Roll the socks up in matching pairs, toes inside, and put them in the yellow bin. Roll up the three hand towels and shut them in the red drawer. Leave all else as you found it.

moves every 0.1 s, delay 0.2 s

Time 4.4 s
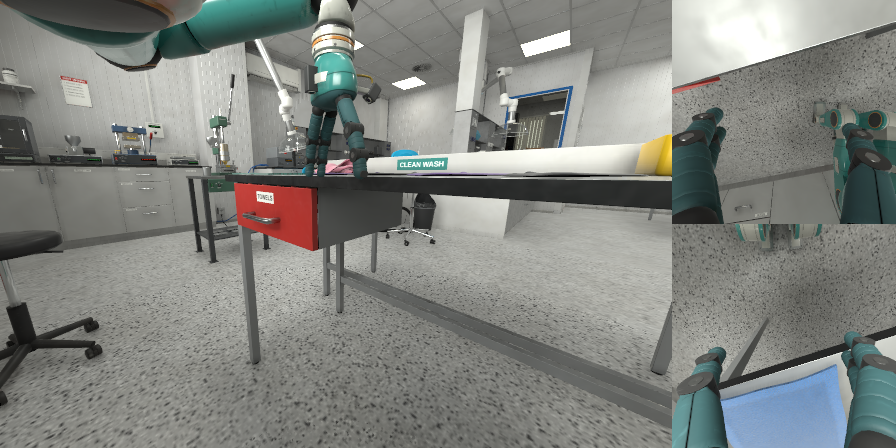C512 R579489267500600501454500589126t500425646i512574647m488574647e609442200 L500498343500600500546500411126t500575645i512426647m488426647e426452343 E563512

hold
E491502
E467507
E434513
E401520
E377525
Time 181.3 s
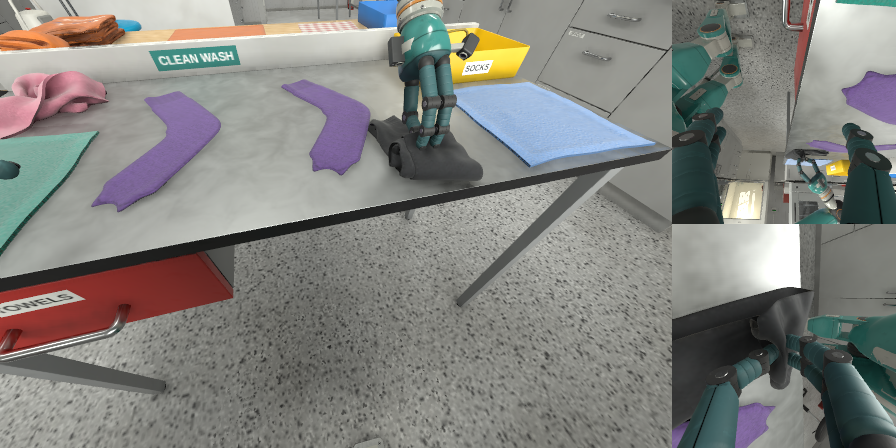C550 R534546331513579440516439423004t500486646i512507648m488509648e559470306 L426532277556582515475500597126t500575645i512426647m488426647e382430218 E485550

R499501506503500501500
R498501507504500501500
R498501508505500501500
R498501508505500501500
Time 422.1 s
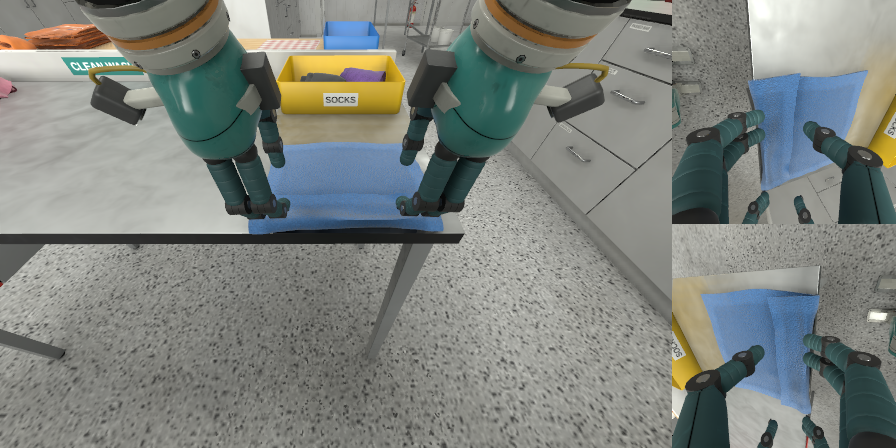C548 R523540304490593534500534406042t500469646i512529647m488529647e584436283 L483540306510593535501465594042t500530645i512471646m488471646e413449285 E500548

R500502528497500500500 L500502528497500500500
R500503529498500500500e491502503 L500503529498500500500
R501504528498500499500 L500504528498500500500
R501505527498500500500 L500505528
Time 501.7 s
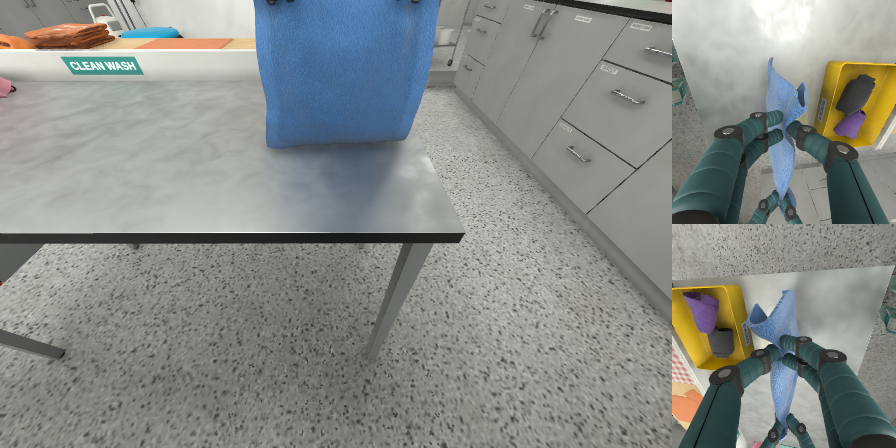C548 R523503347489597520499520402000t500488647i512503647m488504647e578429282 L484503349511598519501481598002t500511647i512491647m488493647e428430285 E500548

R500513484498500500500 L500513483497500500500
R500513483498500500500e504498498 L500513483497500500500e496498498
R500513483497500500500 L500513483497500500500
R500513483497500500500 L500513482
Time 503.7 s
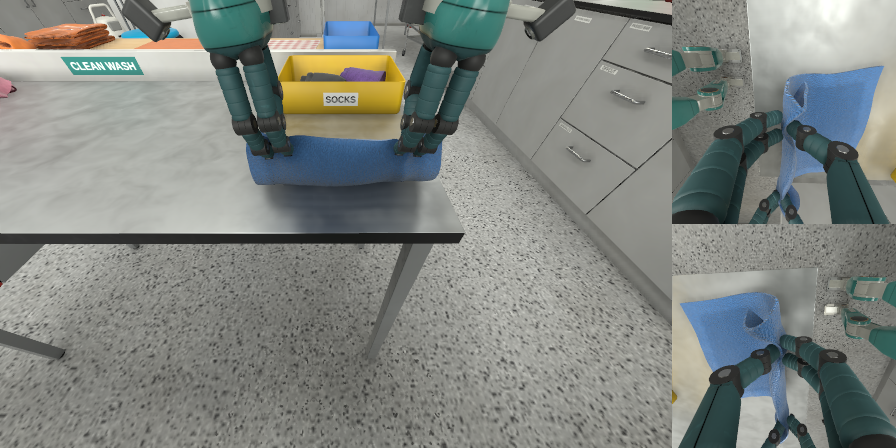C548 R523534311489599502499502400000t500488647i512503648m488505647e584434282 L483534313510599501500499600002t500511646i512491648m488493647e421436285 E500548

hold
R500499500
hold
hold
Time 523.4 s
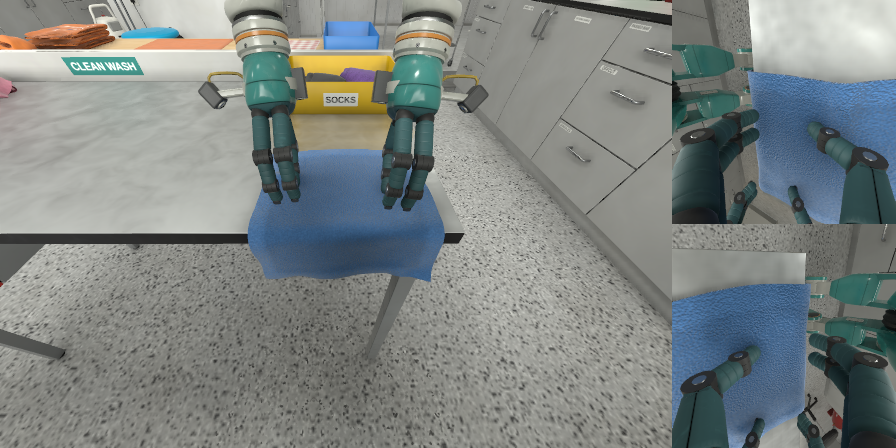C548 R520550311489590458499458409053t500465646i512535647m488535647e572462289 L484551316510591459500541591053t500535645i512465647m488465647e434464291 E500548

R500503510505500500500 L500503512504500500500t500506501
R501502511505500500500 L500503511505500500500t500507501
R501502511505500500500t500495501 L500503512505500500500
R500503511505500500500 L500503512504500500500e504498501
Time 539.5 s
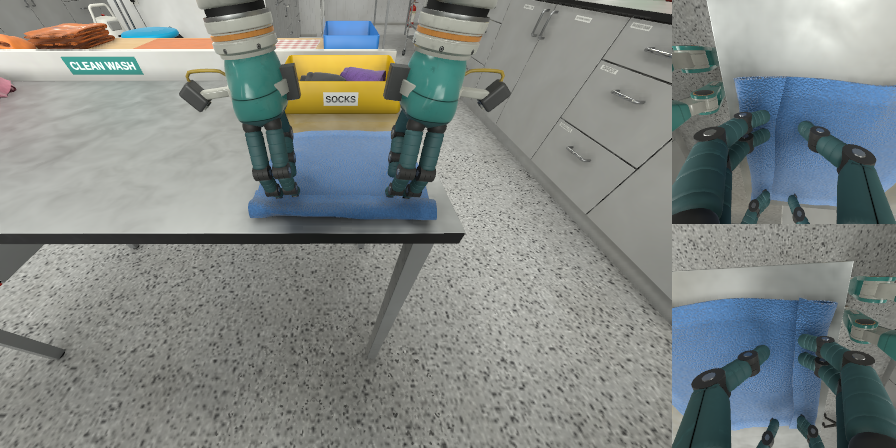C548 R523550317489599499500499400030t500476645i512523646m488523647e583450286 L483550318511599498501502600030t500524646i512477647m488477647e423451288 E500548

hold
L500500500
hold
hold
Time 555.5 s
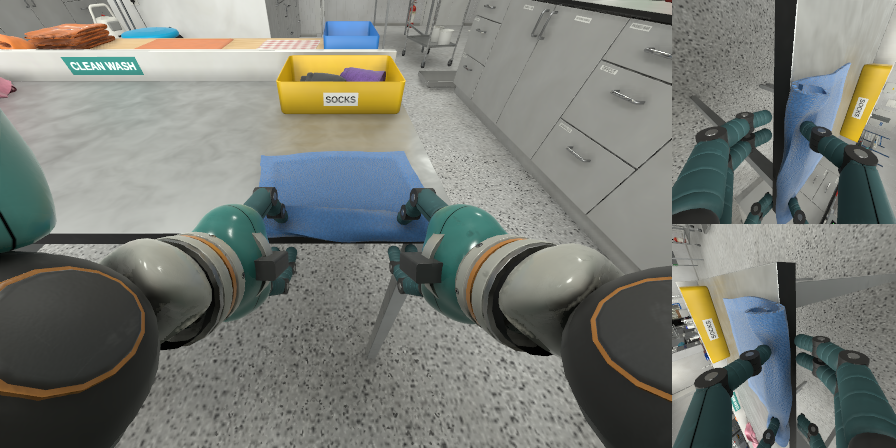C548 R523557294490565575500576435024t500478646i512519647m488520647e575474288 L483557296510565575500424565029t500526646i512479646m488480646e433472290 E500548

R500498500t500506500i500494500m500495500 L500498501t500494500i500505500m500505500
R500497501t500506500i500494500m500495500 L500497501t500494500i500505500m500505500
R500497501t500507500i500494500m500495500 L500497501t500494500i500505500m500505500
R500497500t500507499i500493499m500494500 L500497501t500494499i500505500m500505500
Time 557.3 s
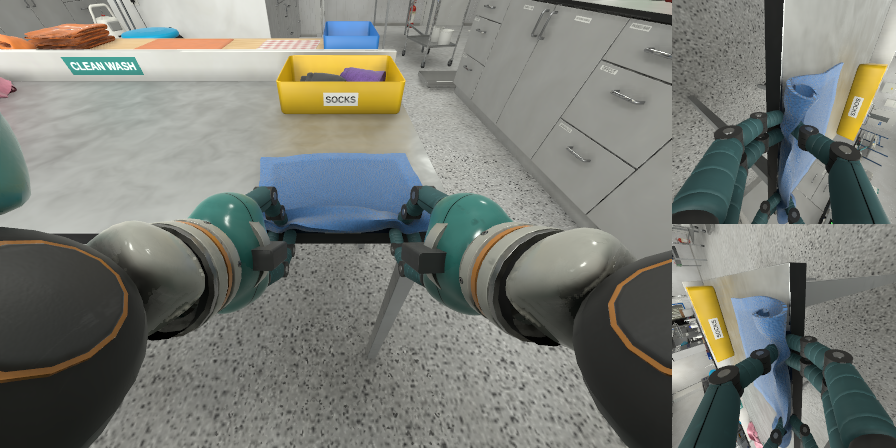C548 R523554295490565575500575434003t500488647i512508648m488508648e576471288 L483554297510566574500425566004t500514647i512491648m488493648e432469290 E500548

R500491505482500500500 L500490504482500500500t500489496i500508497m500508497
R500493505481500500500 L500492504481500500500m500508496
R501494506481500500500 L500493505481500500500t500489495
R501495506481500500500e504468495 L500495506482500500500
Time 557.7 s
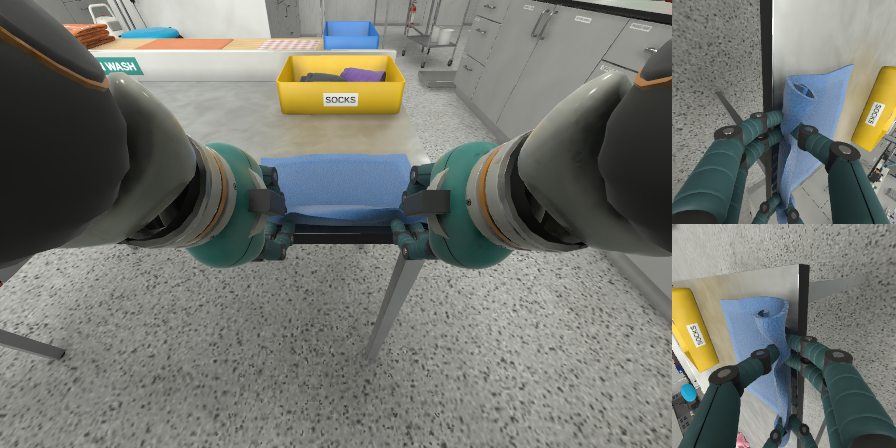C548 R523550297490580559500559419003t500488646i512508648m488508648e582458287 L483551298510581558500441581004t500513647i512492647m488493648e427455289 E500548

R501495507482500500500 L500495506482500500500
R500496506482500500500 L500496506481500500500
R501497505481500500500 L500497506481500500500
R501497506481500500500 L500497507482500500500t500490496
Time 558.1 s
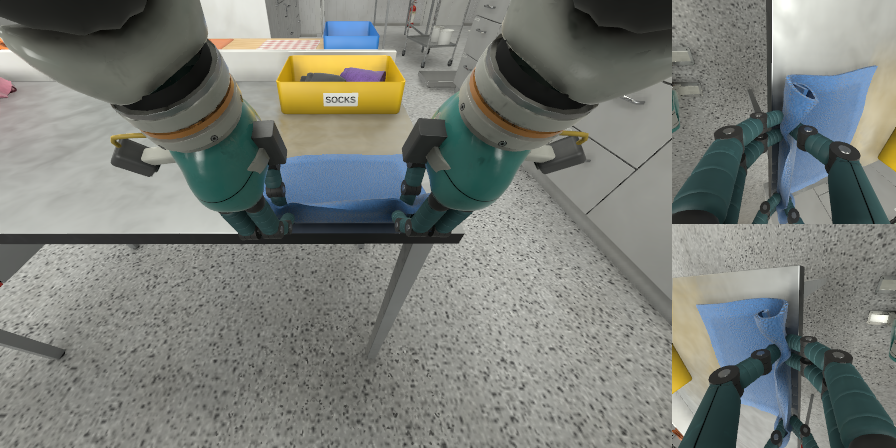C548 R523549298490592537500537407002t500489646i512508648m488508648e584445285 L483549300510592537500462593003t500512646i512492648m488492648e423443287 E500548

R500497507481501500500 L500497508482499500500
R500498506481501500500 L500498507482499500500
R500499506481501500500 L500498507482499499500
R501499506481501500500 L500499507481499499500e496521504
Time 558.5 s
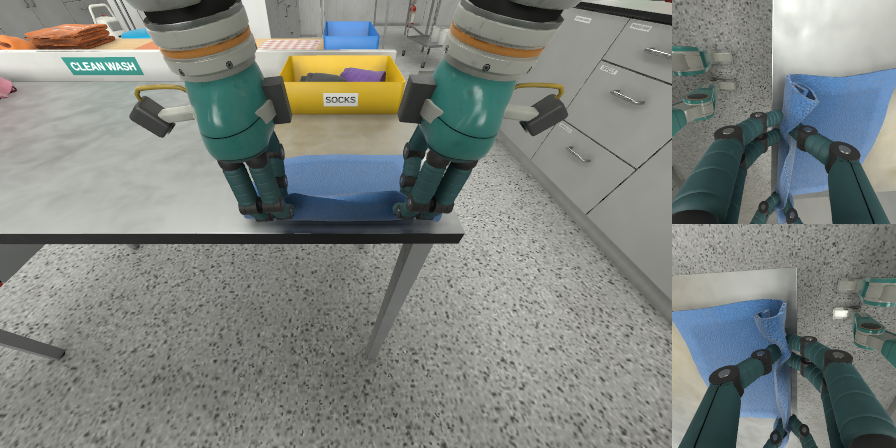C548 R523547301490599508499508400002t500489646i512508648m488508648e582439284 L483548303509599508500492600003t500512646i512491648m488492648e425438286 E500548

R500500506481501501500 L500499507481499499500
R500500506482501501500e495523505 L500500507482499500500
R500500506482502501500e490522505 L500501508482499500500
R500501507482502501500 L500502508482499499500
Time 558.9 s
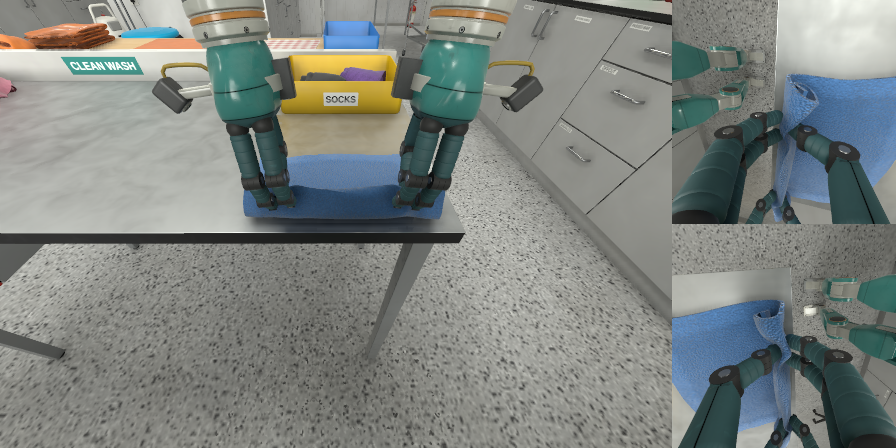C548 R523546304489598481497481402002t500489646i512508648m488508648e583447286 L483547306510598481498520598003t500511646i512491648m488492648e423447288 E500548

R501504507482502501500 L500503508482498499500
R501505508482502501500 L500504509483498499500
R501505510482502501500 L500505510483498499500
R500506510483502501500 L500507511484498499500
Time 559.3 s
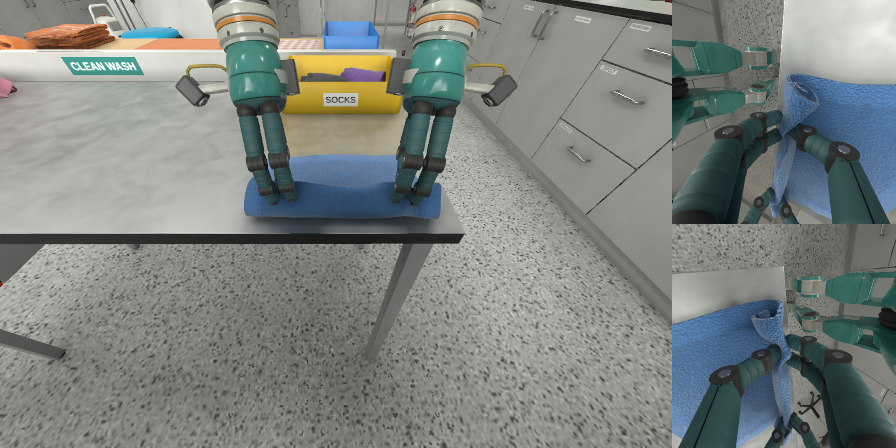C548 R523547307487589456495455411002t500489646i512508648m488508648e578459288 L483547309512588455496546589002t500511645i512491648m488492648e429460290 E500548

R500507508487502501500 L499507511488498499500
R500505506492501501500 L499506507491499500500
R501503503496501500500 L499503503495499500500
hold
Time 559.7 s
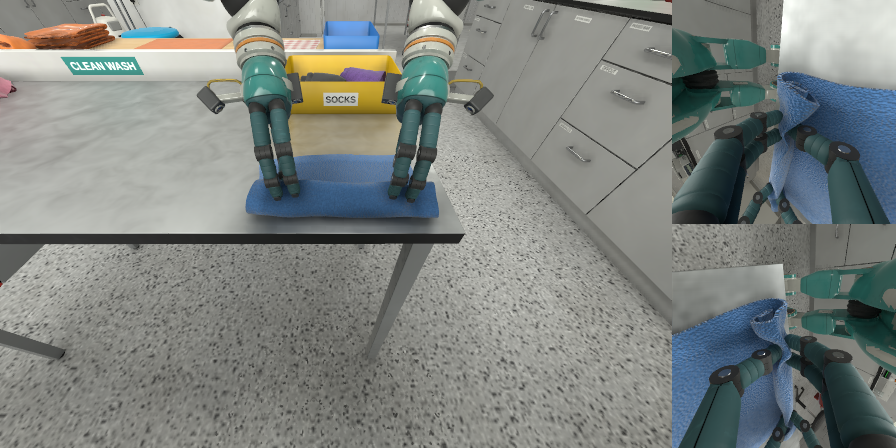C548 R523549310484575436494434425001t500490646i512508648m488508648e565474289 L484549312515576436495565576002t500510645i512491648m488492648e442475289 E500548

hold
R500500501
hold
hold
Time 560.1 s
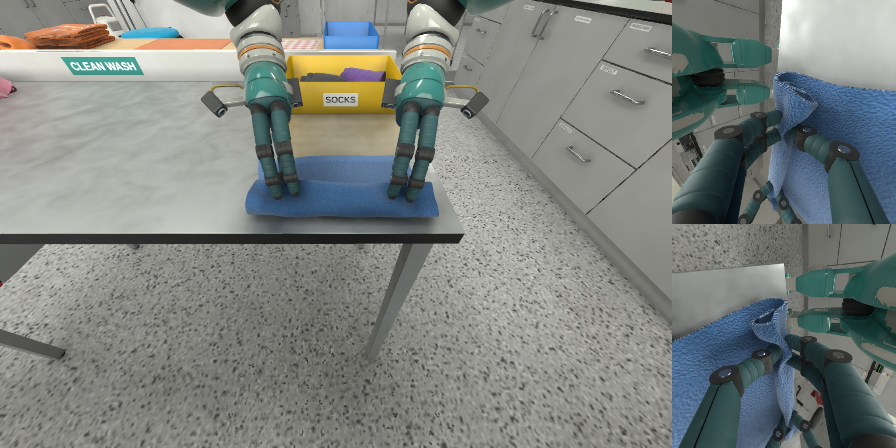C548 R523550311483573433494432427001t500490646i512508648m488508648e562477289 L484550313516573433494568573002t500510645i512491648m488491648e447480288 E500548

R501501502505499499500 L499501502506501501500i500509496
R502501504511499499500t500503498i500496497m500497498 L499501504511501501500t500498498i500503497m500503497
R501499505513499499500t500492499i500509498m500509499 L499499504513501501500t500508500i500492499m500491499
R501499504513499499500t500485500i500517499m500516499 L499499504513501501500t500515500i500484499m500484499
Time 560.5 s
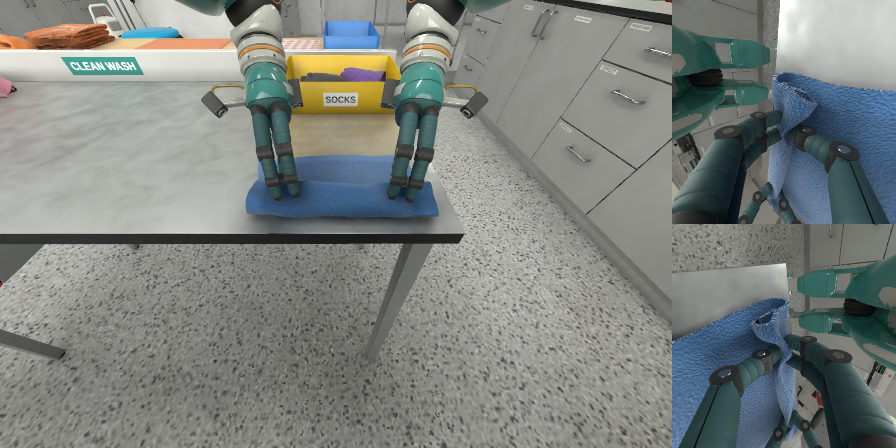C548 R523550312484575435494434425001t500490646i512508648m488508648e563476289 L483551313515575435494566575002t500510645i512491648m488491648e445478289 E500548

R500499504513498499500t500484500i500518499m500517499 L499499504513501501500t500516500i500483499m500483499
R500499505513498499500 L500499504513501501500
R499499505513499499500t500495500i500506500m500506500 L501499504513502501500t500505500i500495500m500494500
R500499505513499500500t500499500i500501500 L501499504513502500500m500499500
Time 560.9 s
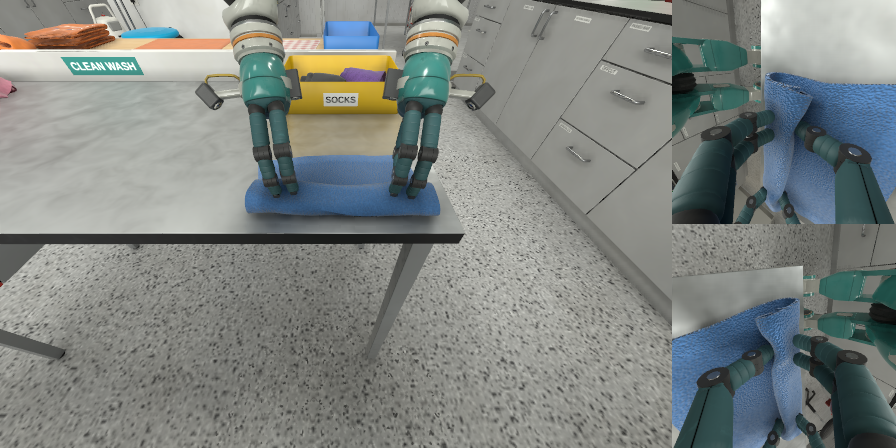C548 R523550314486585449494448415020t500480646i512518647m488518647e572467289 L483551315513585449495552585021t500520645i512482647m488482647e435468290 E500548

R500500505513499500500 L501499505513501500500
R500501505513499499500 L500500505513501501500t500498500i500502500m500501500
R500501505513498499500 L500501505513501501500t500499500i500501500
R500501505513498499500 L499501504513501500500
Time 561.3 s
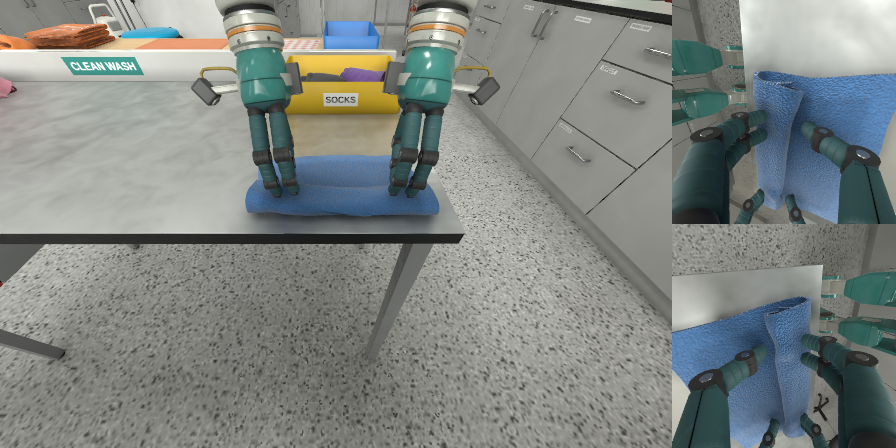C548 R523550316488594468496468405037t500472646i512526646m488526647e577460288 L483551318511594468497532595037t500528645i512474647m488474646e429461290 E500548

R499499504513499500500 L500499504512501500500
R499498504512499500500 L500499503511501500500e497484499
R500499503507499500500 L501500503507502500500
R500500503502499500500 L500500503i500499499
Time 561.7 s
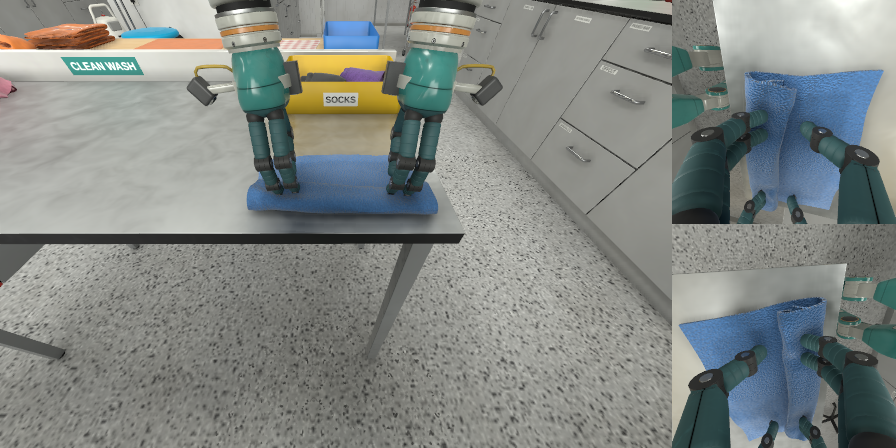C548 R523550319490599487498487401037t500472646i512526646m488526647e580455288 L483551320510599487498513599035t500527645i512474647m488474646e425456289 E500548

R500501502500499500500
Li500499500
R500500500
hold
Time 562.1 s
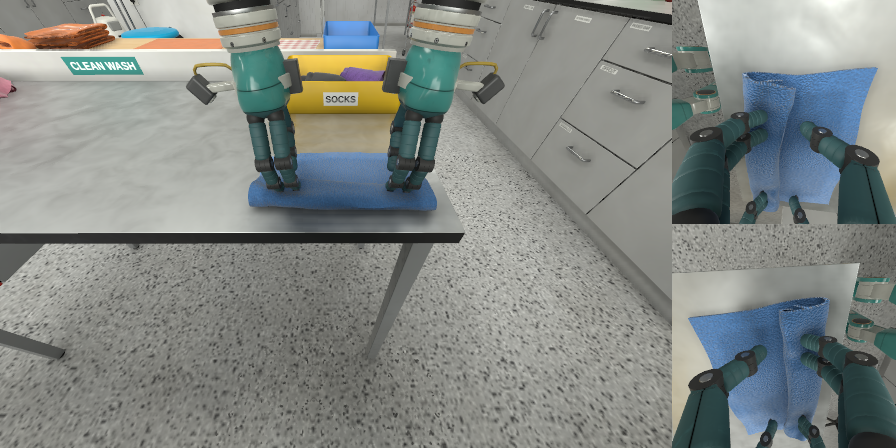C548 R523550320490599493499493400037t500472646i512526646m488526647e581453287 L483550322510599493500507600035t500527645i512474646m488474646e426453289 E500548

Li500501500
R500498500501500500500 L500499500501500500500
R500496499503500500500 L500496499503500500500
R500493499504500500500e501487498 L500492499504500500500
R500490499505500500500 L500491498505501500500
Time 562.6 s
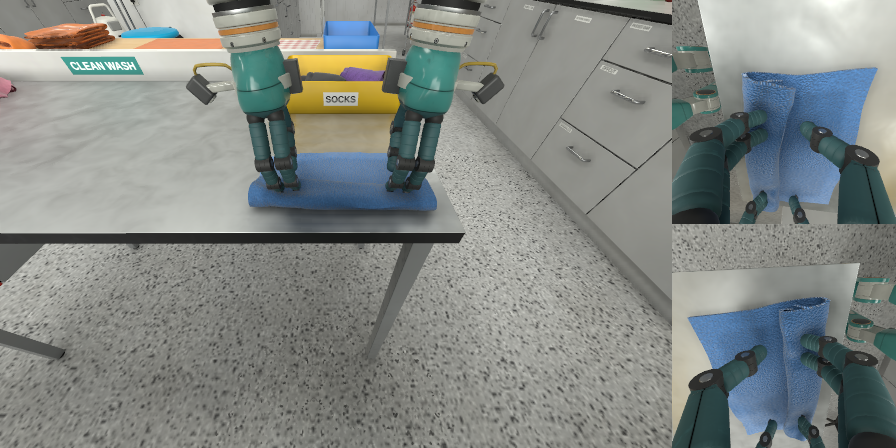C548 R523550320490599493500493400037t500472646i512526646m488526647e581453287 L483550321510599493500507600036t500527645i512474646m488474646e426452289 E500548

R500489499505500500500 L500490499505500500500
R500491498505500500500 L500491499505500500500
R500492499504500500500 L500492499504500500500
R500494500503500500500 L500494498503500500500
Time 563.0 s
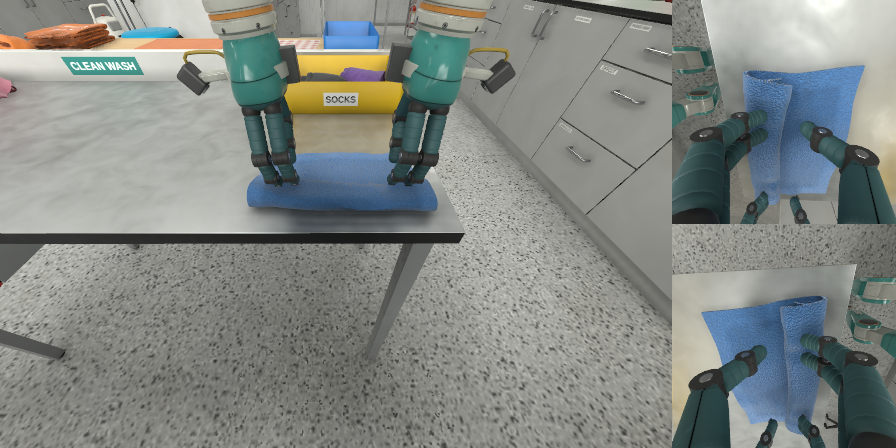C548 R523546320490599500500500400037t500472646i512526646m488526647e582447286 L483547321510600499501501600035t500527645i512474646m488474646e424448288 E500548

R500497500 L500497499
hold
R500500500
hold
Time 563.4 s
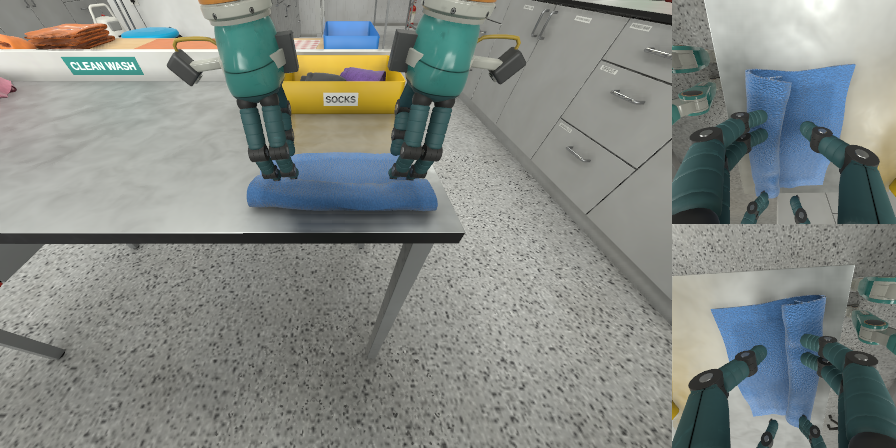C548 R523543319490599505499505400037t500472646i512526646m488526647e583444286 L483544321510599505500495600035t500527645i512474646m488474646e423444287 E500548

R500500499501500500500t500496500i500504500m500504500 L500499499t500505500i500496500m500495500
R500498495502500500500t500488500i500513500m500513500 L500498495502500500500t500513500i500487500m500487500
R500496491504500500500t500481500i500520500m500519500 L500496490504500500500t500520500i500480500m500480500
R500495485507500499500 L500496485507500501500
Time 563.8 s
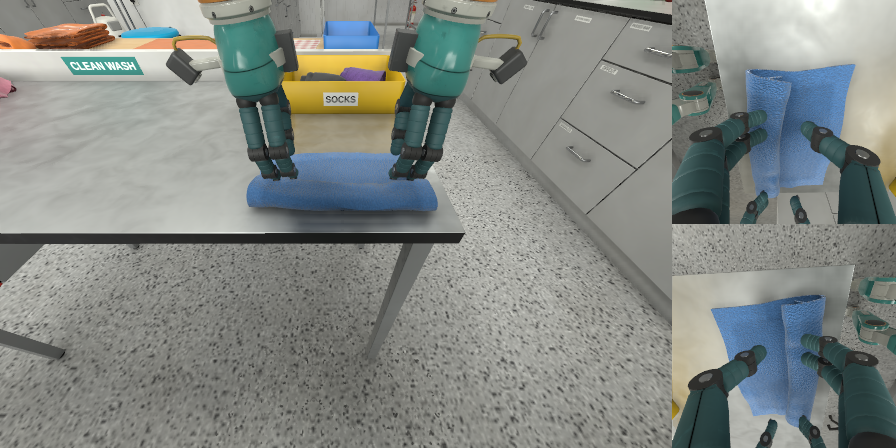C548 R523543319490599506500506400037t500472646i512526646m488527647e583444285 L483544321510599505500495600037t500527645i512473646m488474646e423444287 E500548

R500496481509500499500i500510500 L500496481508500501500i500490500e503480496
R500498481509500500500e499484496 L500498480509500500500m500496500e504482496
R500500481509500500500m500502500 L500500481509500500500e503487497
R499503482508500500500 L500504481508500500500e503495499
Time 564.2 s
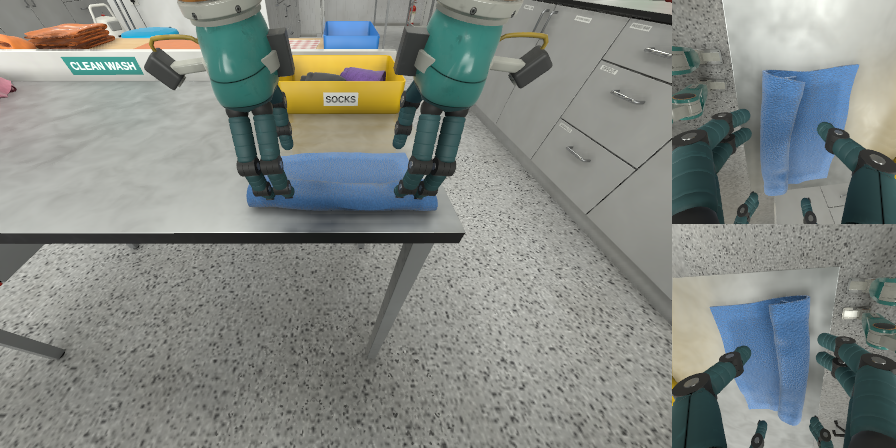C548 R523541312490598517500517401074t500454646i512545647m488545647e584438284 L483542314510598516501484599075t500546645i512455647m488455646e423438286 E500548

R499509482507500500500 L499509482507500500500
R500514485507500500500 L500514485507500500500
R500517489508500500500 L500518489507500500500
R500519494511500500500 L500519494511500500500
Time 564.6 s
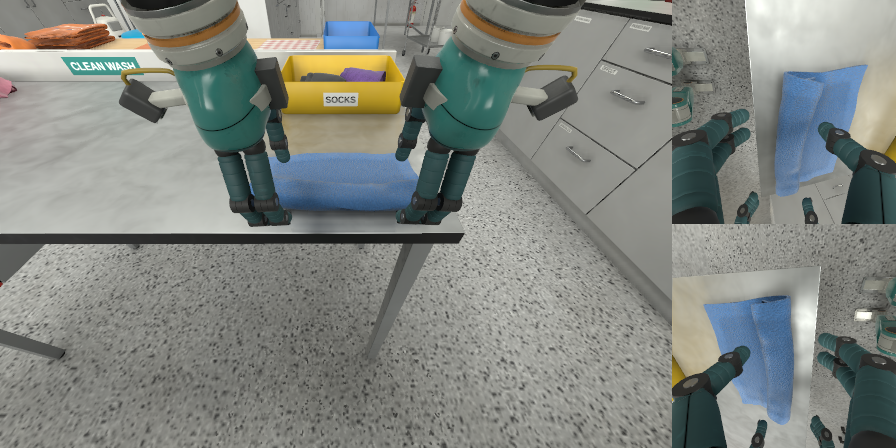C548 R523544304490596528500528404075t500453646i512546647m488546647e583437284 L483545306510596528501472596076t500547645i512454647m488454647e424435285 E500548

R500519498515500500500 L500519499515499500500
R500519499515500500500 L500519500514500500500
R499519499513500501500 L500519500512500500500
R499516500509500501500 L500516500509500500500
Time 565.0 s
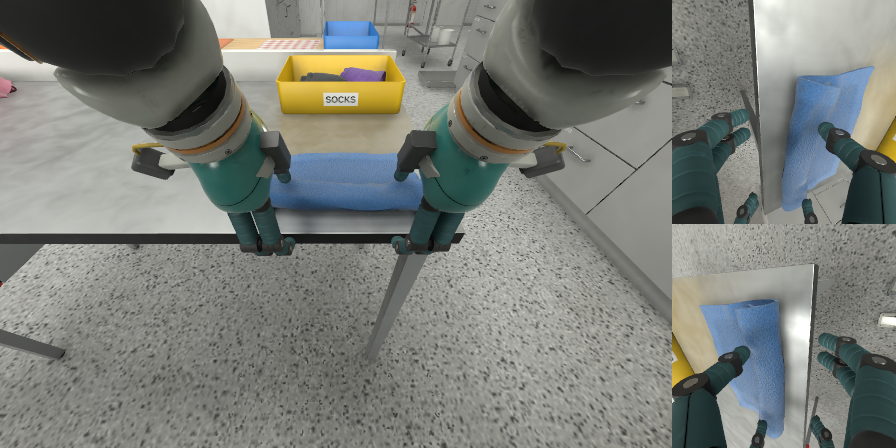C548 R523551302491590542500542409075t500453646i512546647m488546647e583448286 L483552304510590542501458591076t500547645i512454647m488454647e425446288 E500548

R500511500505500500500 L500511500506500500500
R500505500 L501505500
R500502500501500500500 L500503500
hold
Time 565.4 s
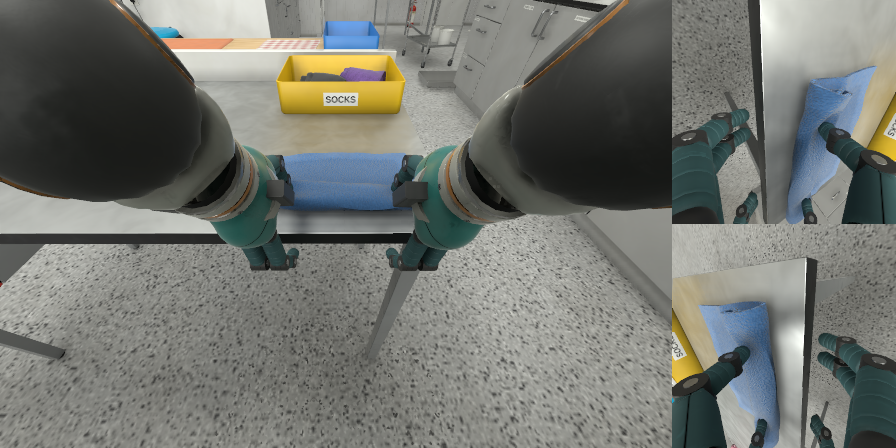C548 R523558302490584554500554416076t500453646i512546647m488546647e582459287 L483558304510583554501445584076t500548645i512454647m488454647e427457289 E500548

R500501500
Lt500499501
hold
R500501497501500500500t500505500i500495500m500495500 L500501497501500500500t500494500i500505500m500505500
R501501493504500500500 L500501493504500500500t500495500
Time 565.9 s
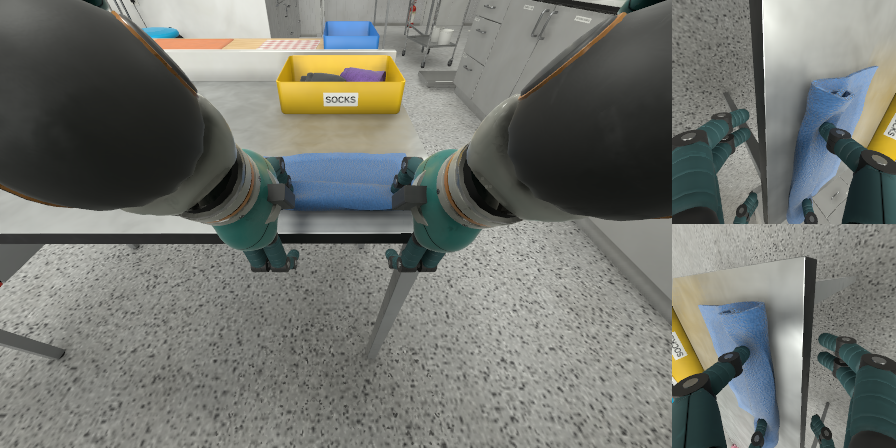C548 R523558302490583555500555416076t500453646i512546647m488546647e581460287 L483559305510583554501445584077t500548645i512454647m488454647e427458290 E500548

R501501490506500500500i500495500m500495500 L499502489505500500500i500505500m500505500
R500500489506500500500t500504500i500495500m500495500 L500501488506500500500t500495500i500505500m500505500
R499500488506500500500t500504500i500495500m500495500 L500501488506500500500i500505500m500505500
R500500490506500500500t500504500i500495500m500495500 L500501489505500500500t500495500i500505500m500505500
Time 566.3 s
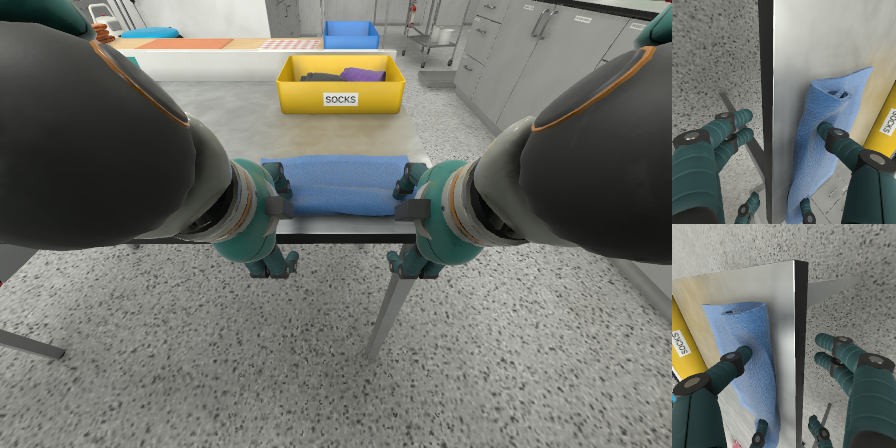C548 R523558300490581558500558418069t500456646i512542647m488542647e581463287 L483559303510581558501442581071t500546645i512458647m488458647e427461290 E500548

R500500491505500500500t500505500i500495500m500495500 L500500490505500500500t500495500i500505500m500505500
R500500492505500500500t500505500i500495500m500495500 L500500492505500500500t500495500i500505500m500505500
R500499494505500500500t500505500i500495500m500495500 L500500493505500500500t500495500i500505500m500505500
R500499495504500500500t500505500i500495500m500495500 L500499494504500500500t500495500i500505500m500505500
